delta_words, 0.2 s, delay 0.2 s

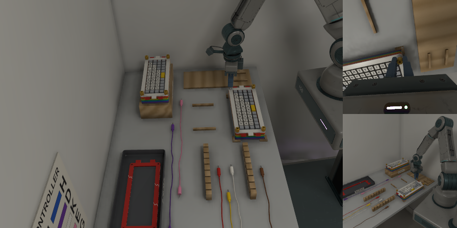R 182 905 1151, 1 100 0, 17 0 99, 14. Base. Camera 980, -5 68 73, 100 7 0

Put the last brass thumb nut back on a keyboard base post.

R down 5 near 1 ccw 2 close 14 B500500500
